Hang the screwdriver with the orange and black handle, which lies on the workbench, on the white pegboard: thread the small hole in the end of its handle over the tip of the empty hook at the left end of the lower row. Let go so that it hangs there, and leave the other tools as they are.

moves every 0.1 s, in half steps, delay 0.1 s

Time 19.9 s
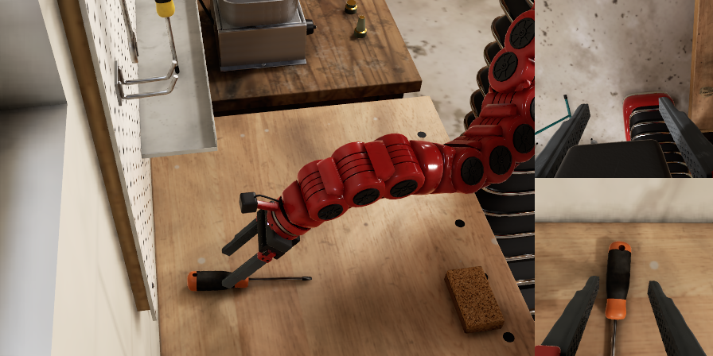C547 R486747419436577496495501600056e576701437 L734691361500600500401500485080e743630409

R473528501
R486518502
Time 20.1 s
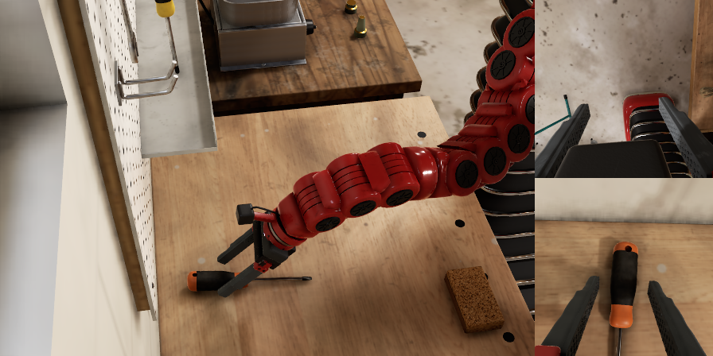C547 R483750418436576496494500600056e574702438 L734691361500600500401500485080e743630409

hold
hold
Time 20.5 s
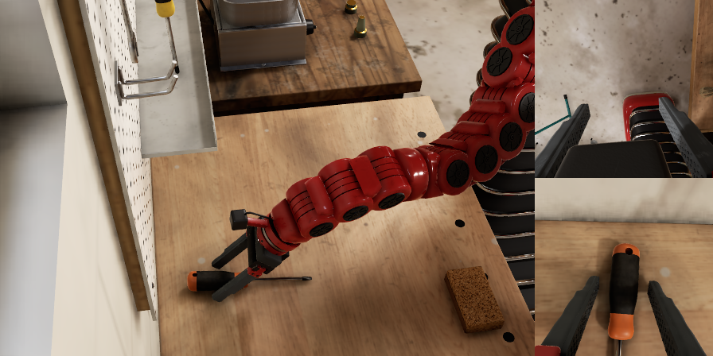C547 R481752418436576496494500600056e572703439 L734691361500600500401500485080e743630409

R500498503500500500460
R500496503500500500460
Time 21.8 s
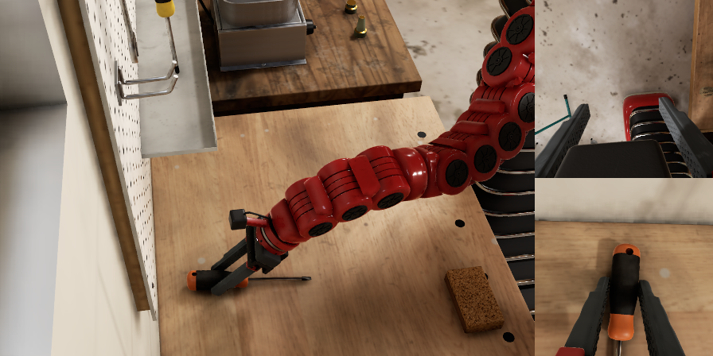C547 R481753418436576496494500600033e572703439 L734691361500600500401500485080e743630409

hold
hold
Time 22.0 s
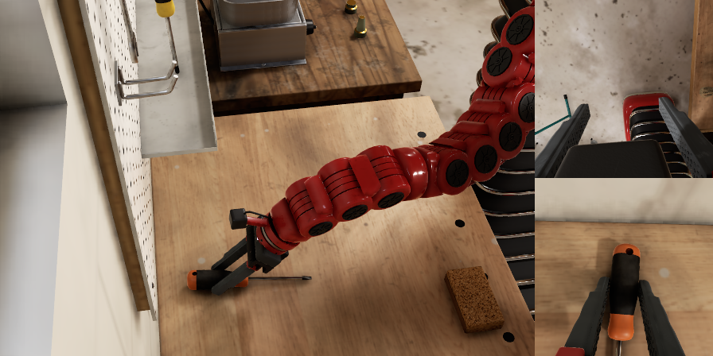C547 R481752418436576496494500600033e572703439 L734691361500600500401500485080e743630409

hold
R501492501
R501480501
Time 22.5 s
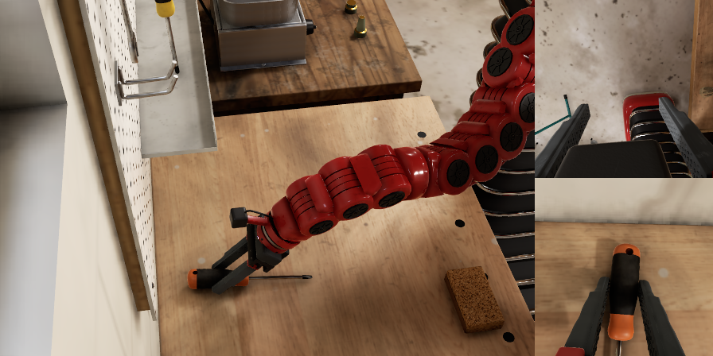C547 R481751418436576496494500600033e572703439 L734691361500600500401500485080e743630409

R508408476507500507500
R512388458511500512500
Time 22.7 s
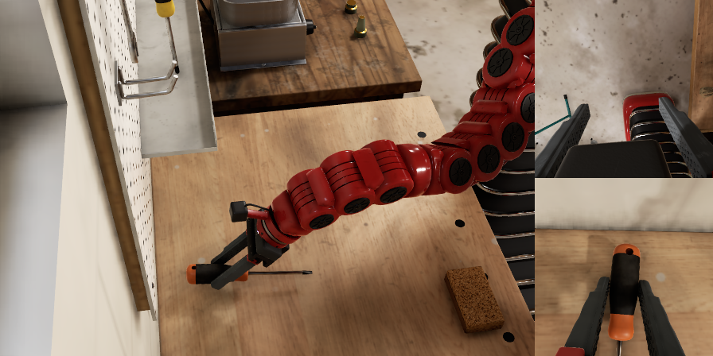C547 R481746418435576496494500600033e572701438 L734691361500600500401500485080e743630409

R516374444511498514500e520444437
R516364432511498517500e526438434
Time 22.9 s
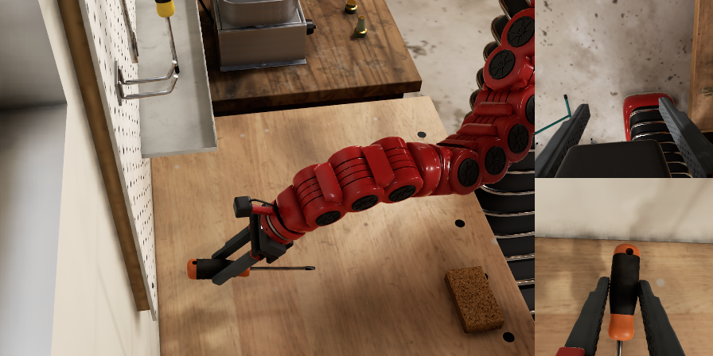C547 R482738415433574498493497600033e574698435 L734691361500600500401500485080e743630409

R520364428511496517500
R522364427510496516500
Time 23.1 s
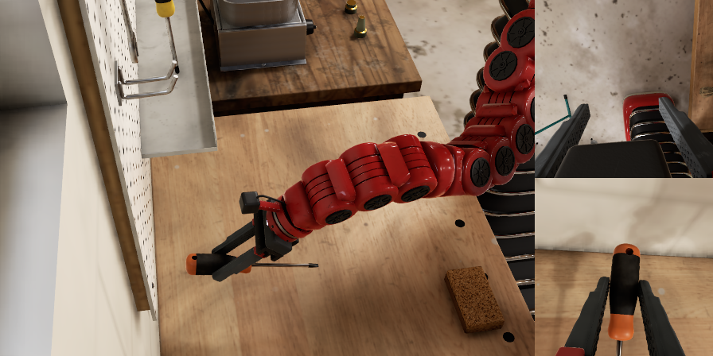C547 R483728409430571499493494600033e575694430 L734691361500600500401500485080e743630409

R523362428507494516500
R524360433504494513500
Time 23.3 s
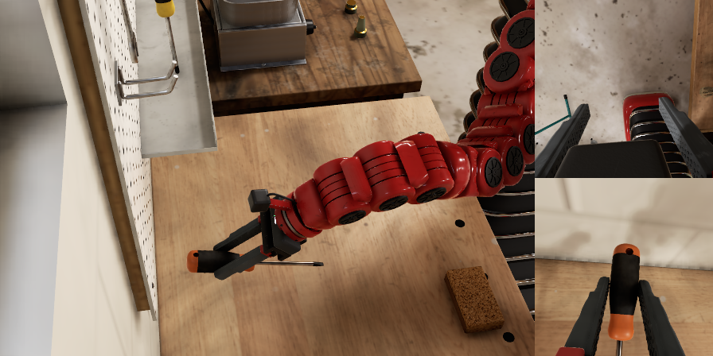C547 R485718404426568500492491599033e577689425 L734691361500600500401500485080e743630409

R526360437503494511500
R527358444503496511500
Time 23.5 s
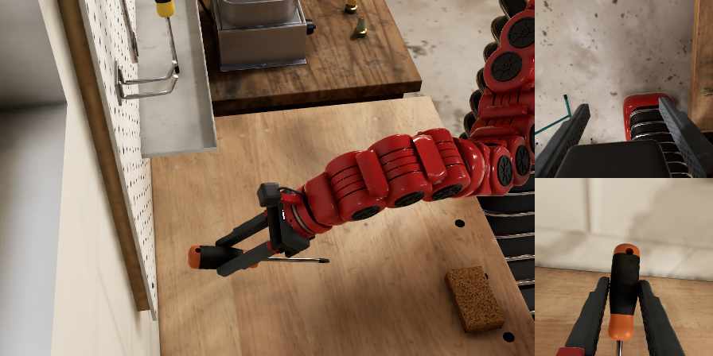C547 R487708398424565500490489599033e579684421 L734691361500600500401500485080e743630409

R528354448501496510500
R529354455501498510500
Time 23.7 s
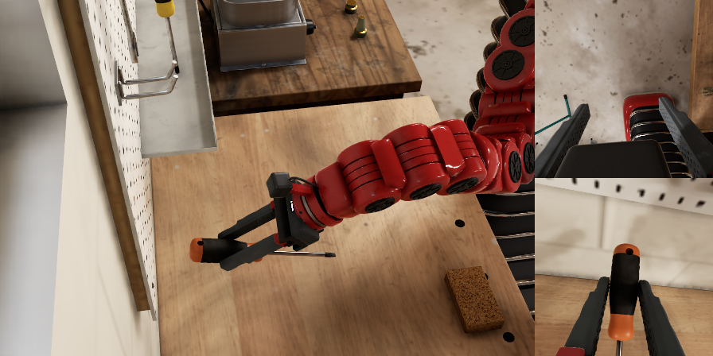C547 R489697394422563499489488599033e580678417 L734691361500600500401500485080e743630409

R529350461501496510500
R529350470501498510500e511410471
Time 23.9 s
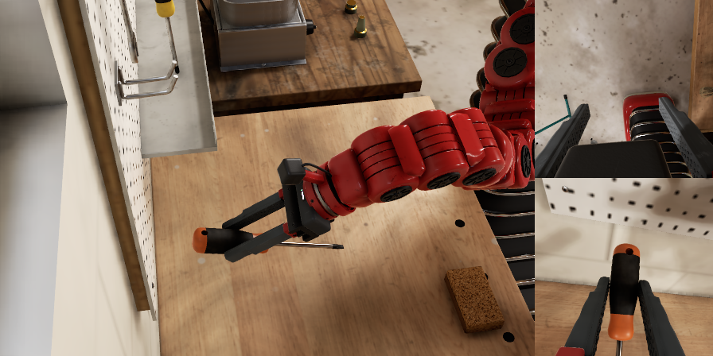C547 R491686390421561498489488599033e580672414 L734691361500600500401500485080e743630409

R530348474500498511500e510406476
R529348481498500513500
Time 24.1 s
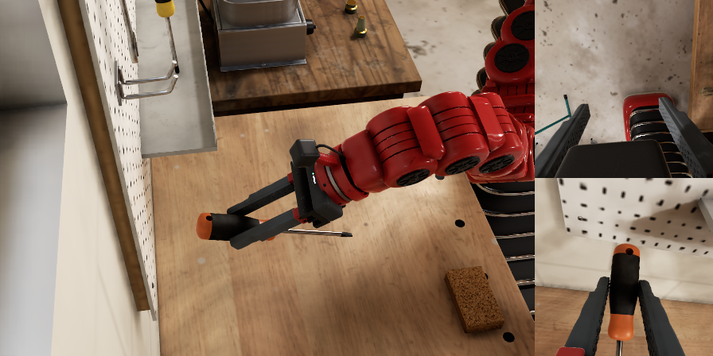C547 R493675387419559498488487598033e581666411 L734691361500600500401500485080e743630409

R530348485500500514500e509406489
R530346491498500516500e507408493
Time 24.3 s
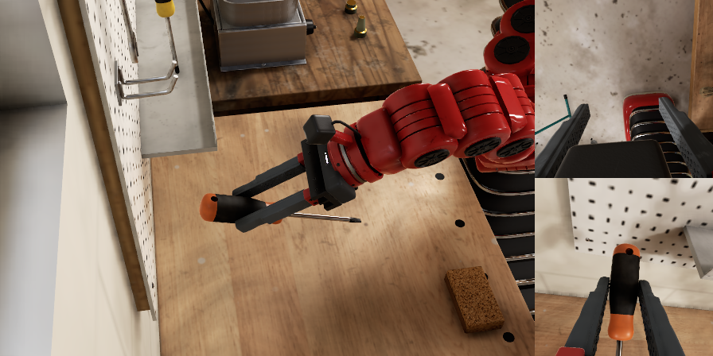C547 R495663386417556498489487599033e582658410 L734691361500600500401500485080e743630409

R527344494498502518500e503408497
R527344499498502518500
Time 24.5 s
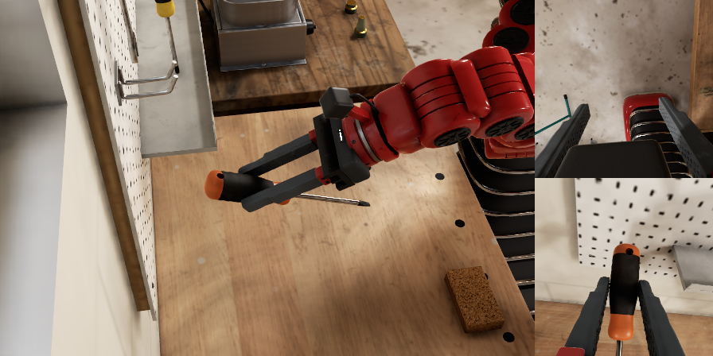C547 R497652384415553498489487599033e583651409 L734691361500600500401500485080e743630409

R526344498498502521500
R523352501498502521500
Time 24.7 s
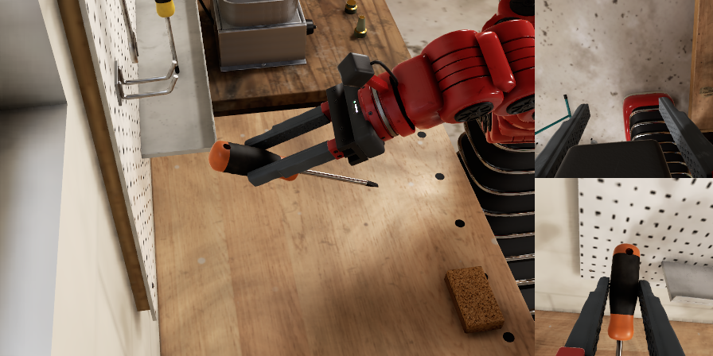C547 R499640384413549498491487599033e583644409 L734691361500600500401500485080e743630409

R517362500498502521500
R514382503498502518500
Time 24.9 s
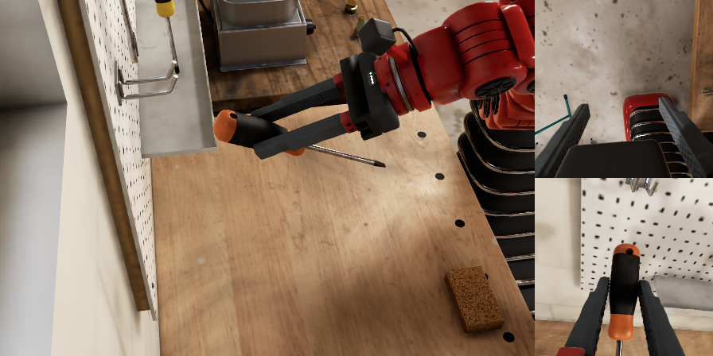C547 R501629384410544499492486599033e583638409 L734691361500600500401500485080e743630409

R510406504500500514500
R507438504
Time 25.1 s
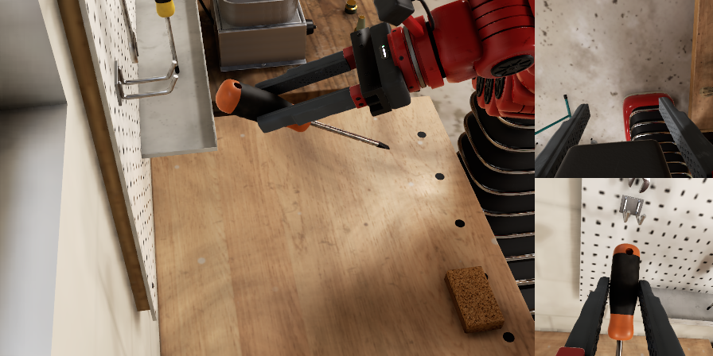C547 R502620384408539499493486599033e583633408 L734691361500600500401500485080e743630409

hold
hold
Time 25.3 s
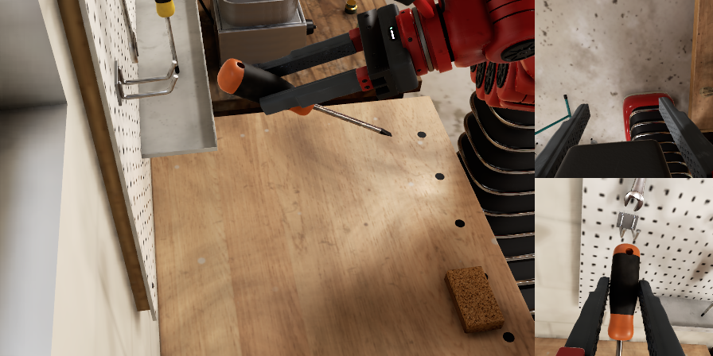C547 R502615384407537499493486599033e583629409 L734691361500600500401500485080e743630409

hold
hold
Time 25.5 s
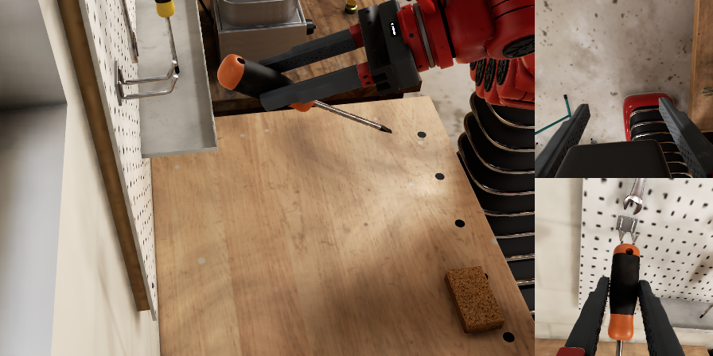C547 R502614384407537499493486599033e583628409 L734691361500600500401500485080e743630409

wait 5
R494492503
R486486500499500499500
R475478499
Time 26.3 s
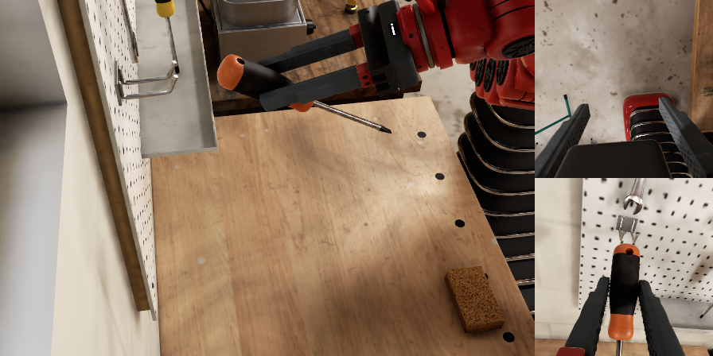C547 R502614384407537499493486599033e582628409 L734691361500600500401500485080e743630409

R469474496499500499500
R468472495499500499500
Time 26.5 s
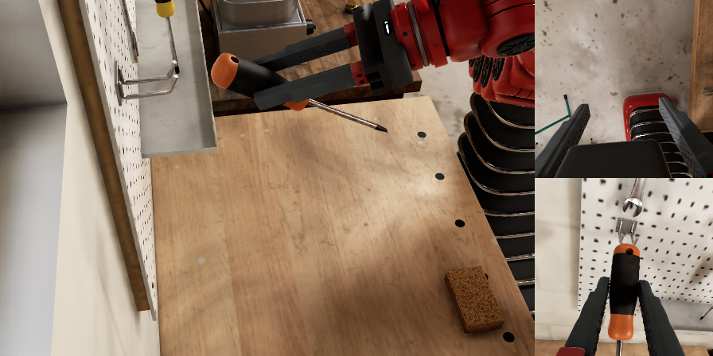C547 R500613384407537499494486599033e581627409 L734691361500600500401500485080e743630409

R468472495
R470478498
